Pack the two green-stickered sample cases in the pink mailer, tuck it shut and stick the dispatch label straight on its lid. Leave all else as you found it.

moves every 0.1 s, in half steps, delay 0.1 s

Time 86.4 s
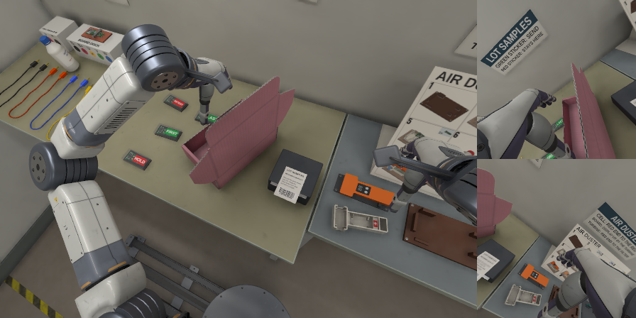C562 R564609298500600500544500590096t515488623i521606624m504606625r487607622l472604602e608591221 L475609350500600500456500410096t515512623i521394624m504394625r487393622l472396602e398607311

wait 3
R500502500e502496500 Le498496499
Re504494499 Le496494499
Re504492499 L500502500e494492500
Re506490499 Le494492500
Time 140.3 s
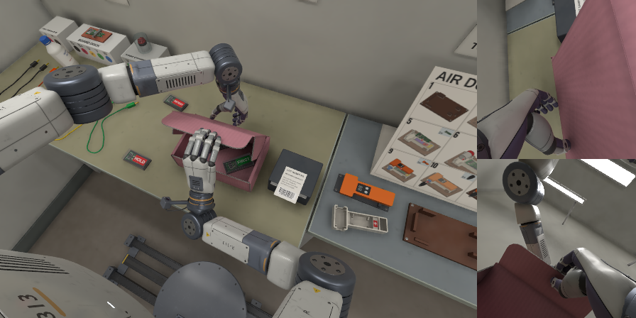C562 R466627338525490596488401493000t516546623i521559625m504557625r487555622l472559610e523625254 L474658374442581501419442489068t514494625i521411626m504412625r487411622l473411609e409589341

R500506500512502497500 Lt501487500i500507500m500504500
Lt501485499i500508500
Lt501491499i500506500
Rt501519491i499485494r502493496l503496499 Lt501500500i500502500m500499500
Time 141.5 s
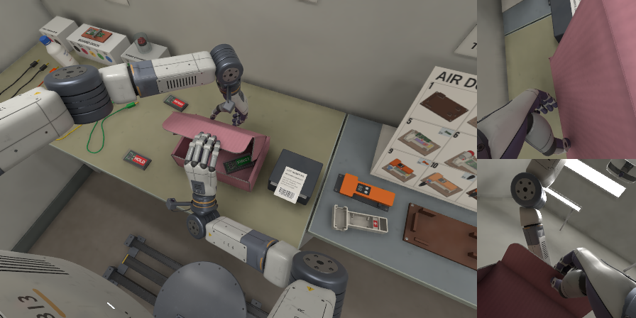C562 R465630337525486596483402490000t515546623i521560625m504558625r488556622l473558609e521626254 L474658374441580504420441492067t515494624i519411625m504412625r487411622l473411609e410589341

R501530506489502497500t499506498
R504528507489502497500i500491497r500495497l499501500 Li503501500
R503522505491502496500r500496498 Li503501500
R501516506e499498504 Li503501500
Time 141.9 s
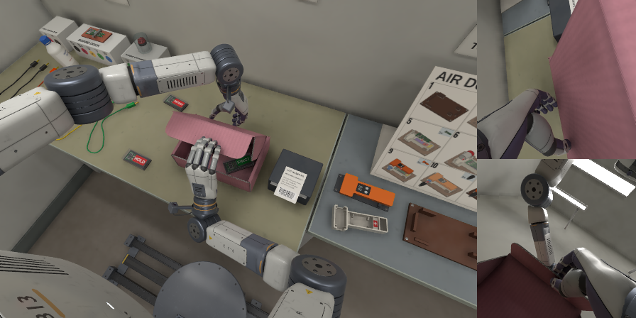C562 R466636337526492596481402497000t515544624i521559625m504558625r488554621l473557609e521627253 L474658374441580504420441492068t515495624i520411625m504412625r487411622l473411609e410589341

Rr501497499
R501506504498500500500m500498499 Li502502500
Ri500492497
Rr500498499
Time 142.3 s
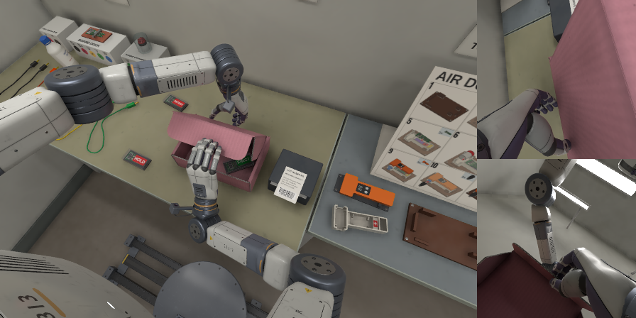C562 R466637337526493596480402498000t515544624i521559625m504558625r488554621l473557609e521626253 L474658374441580504420441492068t515495624i521411625m504412625r487411622l473411609e410589341

Rt500495500i499500500m500499500r499500500
Rt500493501i499500500m500500501r500499500
Rt499488502
Rt498486503i501499500m500499500r501499500 Li502502501
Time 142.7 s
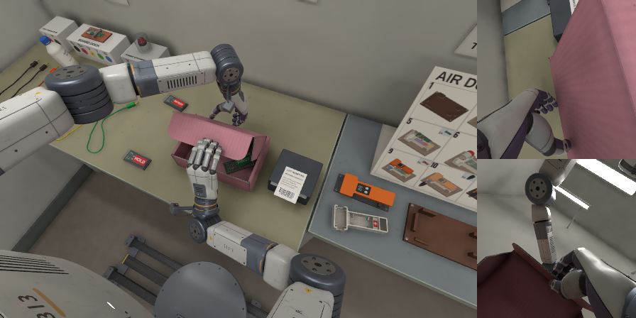C562 R466637337526493596480402498005t515539624i520560625m503558625r488555621l473557609e521626253 L474658374441580504420441492068t515495624i521411625m504412625r487411622l473411609e410589341

Rt497486502m500499499
Rt497486501
R500502502t497487501i500499500
Rt498486500
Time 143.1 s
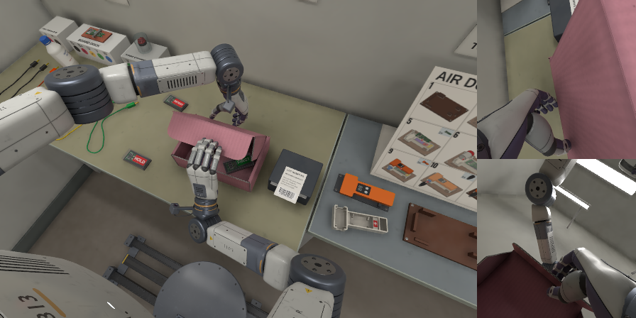C562 R466637337526493596480402498022t512522627i522560626m503558625r488555622l473557609e521626253 L474658374441580504420441492068t515495624i521412626m504412625r487411622l473411609e410588341

Rt498486499
Rt498487499
Rt498489499
Rt499492499 Li502502500
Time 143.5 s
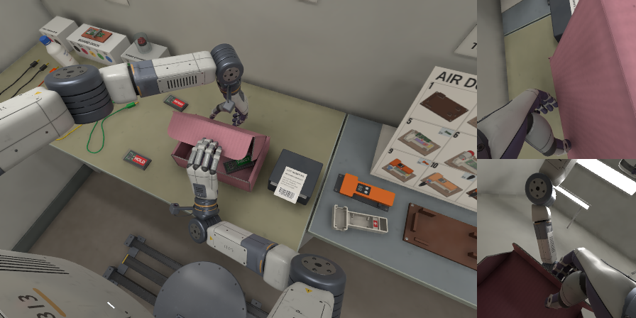C562 R466637337526493596480402498039t509505626i521561626m503558625r488555622l473557609e521626253 L474658374441580504420441492068t515495624i521412626m504412625r487411622l473411609e410588341

Rt499495499r500499499
hold
R500502502499500502500m500499500 L499502496498498500500
R500502502499500504500 L499502496498496499500
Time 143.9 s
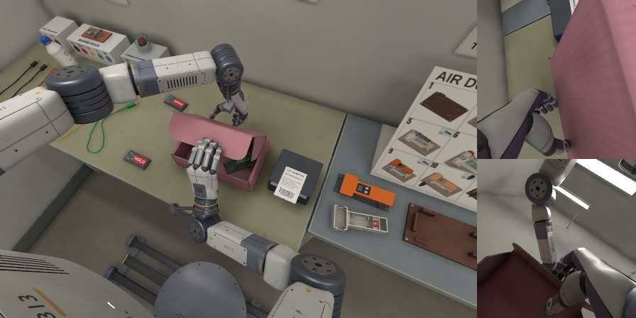C562 R466637337526493596480402498046t508499625i521561626m503558625r488555621l473557609e521627253 L474658374441580504420441492067t515495624i521412626m504412625r487411622l473411609e410589341

R499502502498502509500m500499500
R499504502499502515500
R498504500499502521500m500499500
R498504500496502524500 L499500496500500498500i502502499
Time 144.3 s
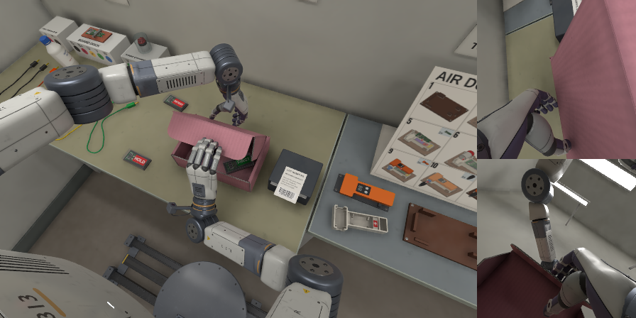C562 R466637337527495596488401499046t508498625i521560626m503559625r488556621l473557609e519628253 L474658374441581503419442490067t515495624i521412626m504412625r487411622l473411609e409589341

R498506500487502522500r500497499
R498508500480502517500i500501500 L499500496500498498500
R498510500473502515500
R500512500468502512500 L501500496498496499500e497494503
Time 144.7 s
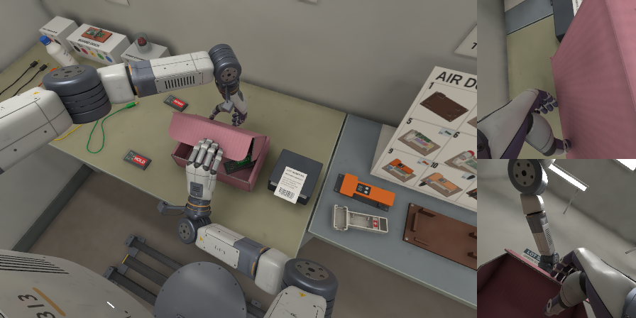C562 R465639337529509595502400509046t508498625i521560626m503559626r488557622l473557609e518630250 L473658374442582502419443489068t515495624i521411625m504412625r487411622l473411609e408589342

R500516500467500510500 L501502496499496496500i502503501
R500518502467500510500e514496490 L501502496499494494500
R501520504467500510500r500499500 L499502496499492494500
R503522505467498510500m500497499 L499502494498492492500
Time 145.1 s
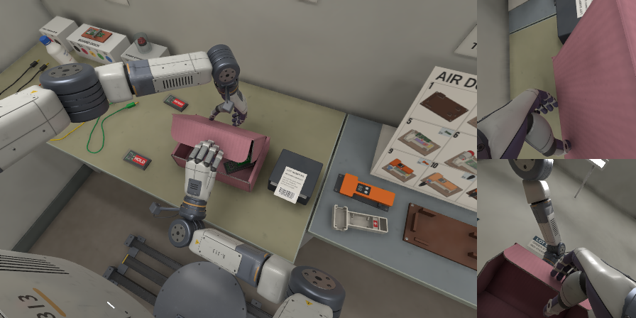C562 R465642337528532591509405530047t508498625i521561626m503561626r488554621l473557609e521629248 L474659374444583500418445486068t514495624i522412625m504412625r487411622l473411609e406588342

R503524505467498510500 L499502494500492492500
R503522505469500510500 L499502494500490490500i501502501
R500524500473500509500 L496504493499488488500t503499501
R497530495475500508500 L494508491500486484500
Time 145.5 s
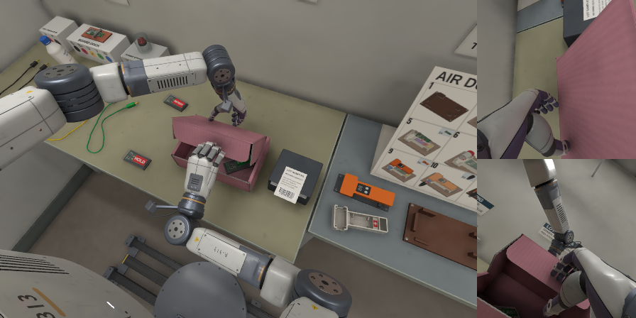C562 R465647338525552582515415550046t508498625i521561626m503558625r488554621l473557609e522629246 L473659373449586497416450480068t512495624i522412626m504412625r487411622l473411609e402590343

R496534493477500508500e501502498 L494508491502486483500t505499501i500501500
R498534492479500505500 L494508491502488483500t506498500
R499534494481500505500 L496510493502490483500t507498500
R499534494484500504500i500501500m500501500 L496512493501490481500t509498500i500501499
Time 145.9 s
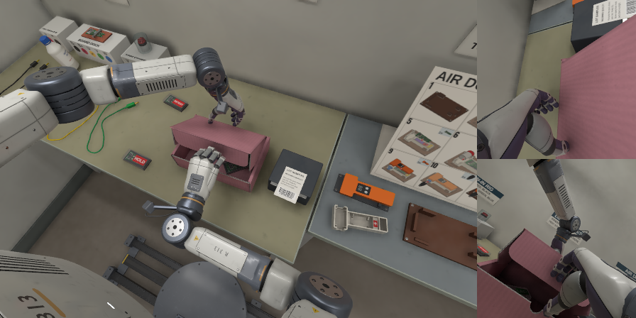C562 R464654335522565573519424562045t508498625i521560626m503556624r488554621l473557609e522630245 L473659372459591494413459472068t511495624i521412626m504412625r487411622l473411609e394592344

R498534492488500503500m500501500 L496512491503490481500
R498534492490500502500i500499500m500502501 L496512491503490481500t510497501
R498528492493500504500 L496512493502492485500t511497501
R499520494 L498512492501496489500t512497501
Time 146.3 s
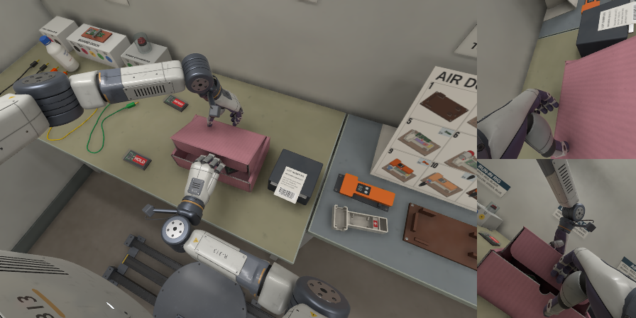C562 R463660333521571567521429568043t508498625i521560626m504553623r488554621l473557609e521632243 L472660372471596495411471466068t511496624i521413625m504412625r487411622l473411609e386594344

L499512494t512497501i500499500
Rm500504501 Lt512496501
hold
R500500502 L500502502500500500500
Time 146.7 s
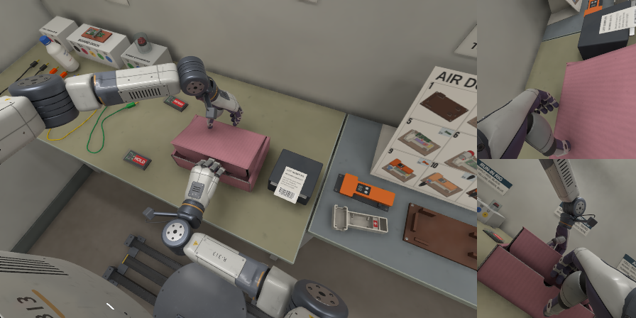C562 R463662332520572567521430568042t508498625i521560626m504552622r488554621l473557609e520632242 L473660371473596495410473465068t514496624i521412625m504412625r487411622l473411609e385595344

hold
R500500502 Lt508496500
Lt504497499
hold
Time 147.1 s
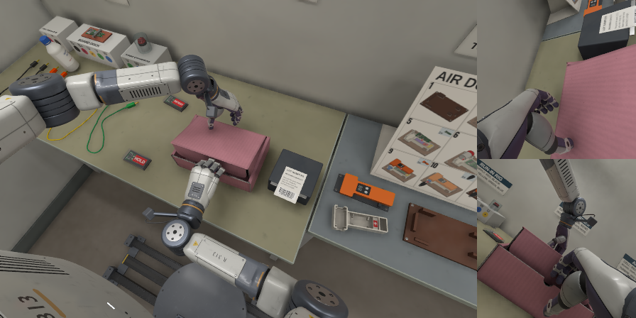C562 R463662331520572567521430568042t508498625i521560626m504552622r488554621l473557609e520632242 L473660372473596495410473466067t520494625i521412625m504412625r487411622l473411609e386594344

Lt502498500
R500500502t507505500i500513500m500520504r500519500l500517500 L502508500t501498500
R497500495 L500510498500498498500t500498500
R495498489t506505499l500514500 L498514499499496496500t499497500
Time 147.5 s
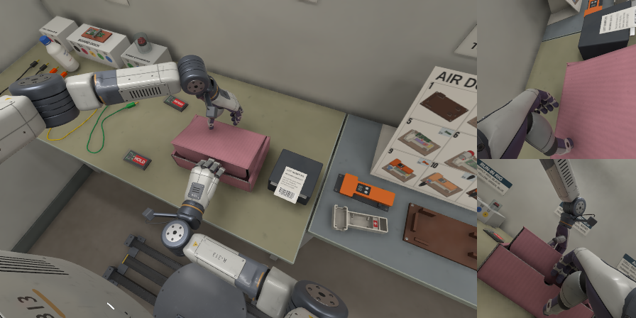C562 R462663330520572567522430568048t513503626i521569626m504562624r488567621l472570609e520632241 L473659372473596495410473465067t518495624i521412625m504412625r487411622l473411609e386594344

R492494485t502505499 L496520499
R502492475502500500500t501507499m500507501 L496522499500496494500t500497501
R521492460504504499500t500513500 L496520499503496489500t499496501
R545498450507506496500t500505500i500499500e537492460 L496514499505496486500
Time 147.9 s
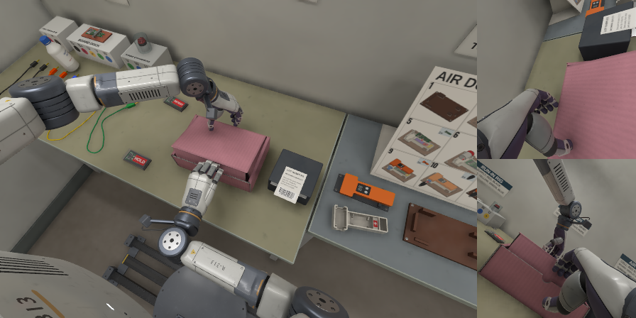C562 R463661324521571568522429567046t515511624i521572626m504572625r488573621l472574609e522633237 L473661371477597495410477463069t518497624i521412625m504412625r487411622l473411609e384596343

R569504448513508495500t500507499i500497499m500499499e551482454 L494512500505496486500t497495501
R586510450515508494500t500507500i499500500m500501500e555476449 L494514500505496486500
R595512452515510494500t500506500i500499500m500499500e552474446 L494514500505498486500t497495500
R591512453515510492500t500510499i500497500m500498500e547474449 L496512499503500489500t497495500
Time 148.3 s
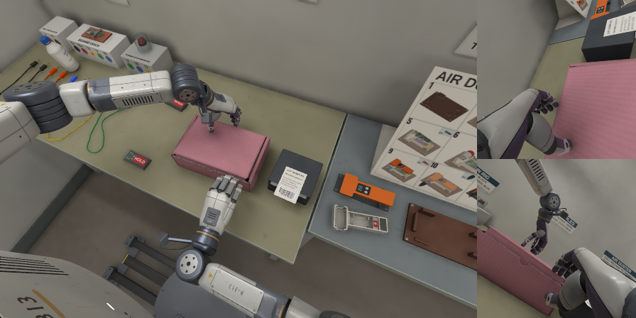C562 R480662314528563573523422558037t515519624i521571625m504572625r488573621l472574609e532628227 L473662371485599497409486460068t516495625i521412625m504412625r487411622l473411609e379598342

R591512453515510492500t500502500i500501500m500501500e543472450 L496510501502500493500
R591510453515510492500m500501500e539470451 L499502502t497495500
R593512452515510494500e536470454 L499492502501500498500i500500501
R589510459515508494500e530472464 L497478495501504496500t497496500
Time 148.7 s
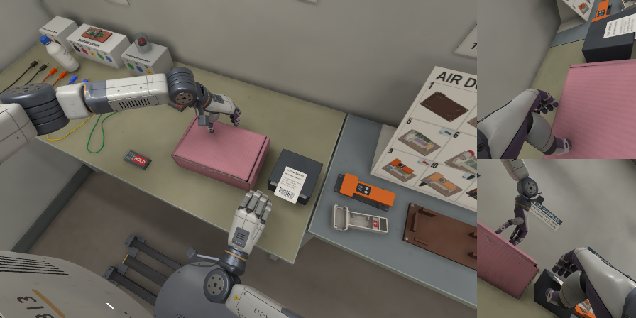C562 R500664303536553577522415548035t515522624i521572625m504572625r488573621l472574609e541622217 L472662371488599498409488460065t514492625i521411625m504412625r487411622l473411609e377598342

R580508472513508495500e524476473 L495468481501514496500t500501500
R559506489507506496500 L492472467503526495500t501503500
R533504508 L489486457503534495500t501504500
R515500517 L486496452500536494500i500500499
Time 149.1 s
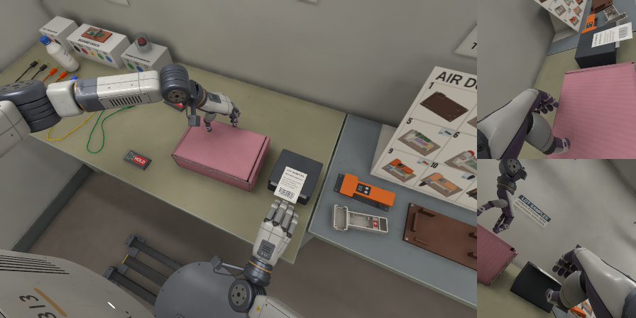C562 R513665300540547579522412542035t515522624i521572625m504572625r488573621l472574609e545618213 L471657365491600502403492475066t514493625i521411626m504412625r487411622l473411609e372597342

L488500451500536494500
R501500504 L488500451502538493500
L489500449502538493500
L489500449501538496500
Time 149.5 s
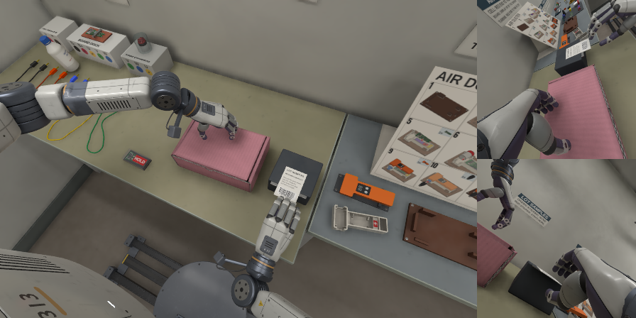C562 R513665302540547578522412542035t515522624i521572625m504572625r488573621l472574609e545618214 L469657355497600505400497502067t514495625i521411625m504412625r487411622l473411609e366597341

L487500450501538496500
L489502455501534496500
L490506461501530496500
L493514471499522496500e493500498
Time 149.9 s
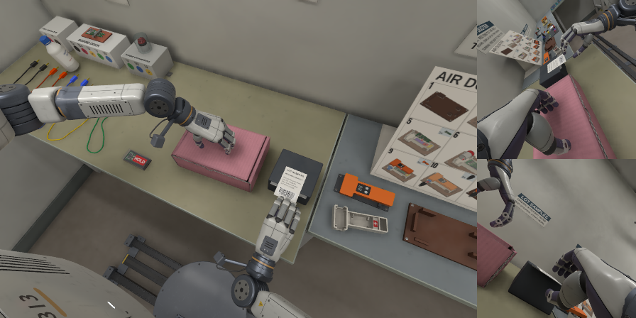C562 R513665302540547578522412542035t515522624i521572625m504572625r488573621l472574609e545618214 L467657345501600506404500527068t514495625i521411625m504412625r487411622l473411609e363597340

L495524481500512498500
L496528491
L499528494
L497522497
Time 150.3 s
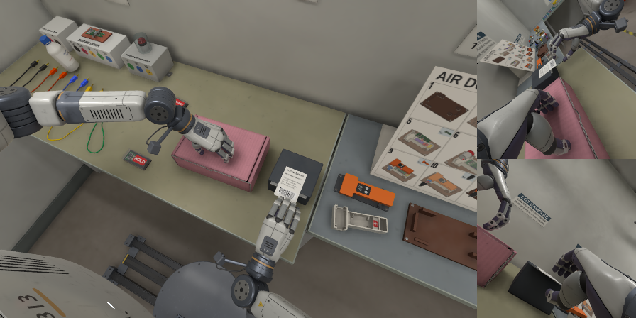C562 R513665302540547578522412542035t515522624i521572625m504572625r488573621l472574609e545618214 L466662342503600506405500532068t513495625i521411625m504412625r487411622l473411609e363598340

Lt502500499
L498500499
L498488499t503500500
L497472511500498500500
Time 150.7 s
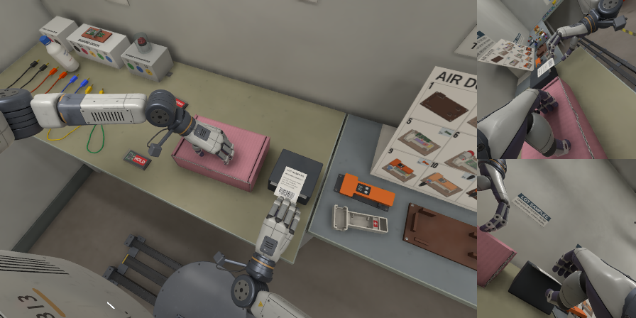C562 R513665302540547578522412542035t515522624i521572625m504572625r488573621l472574609e545618214 L465662342502600506405500532068t515495624i521411625m504412625r487411622l473411609e363598340

L490456533502496500500t500500501
L481458558504494499500
L474472579506490499500t499500500
L470482588505488497500
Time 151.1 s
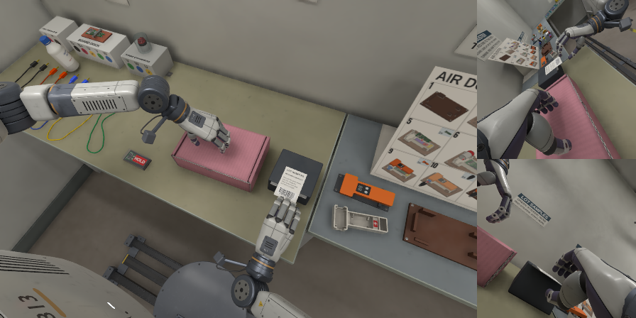C562 R513665302540547578522412542035t515522624i521572625m504572625r488573621l472574609e545618214 L462654353503600509404500528068t515495625i521411625m504412625r487411622l473411609e359594341

L470488586506490499500
L477490572506492499500
L483492549504494499500
L492496525502496500500
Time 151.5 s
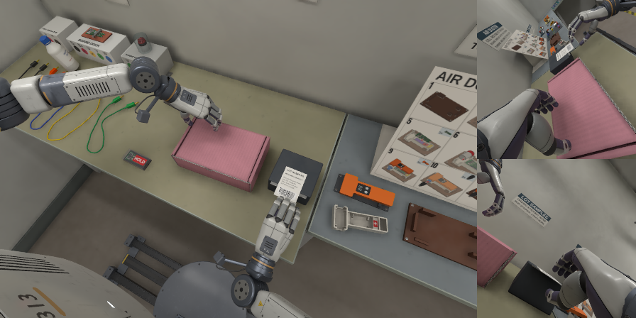C562 R513665302540547578522412542035t515522624i521572625m504572625r488573621l472574609e545618214 L457652368504599512402501522068t515495624i521411625m504412625r487411622l473411609e357592341

hold
L500500502
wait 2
R504500509502500500500t500505500i500495500m500495500r500496500l500495500 Lt500488500i500514501m500512501r500512500l500510500
R511500520
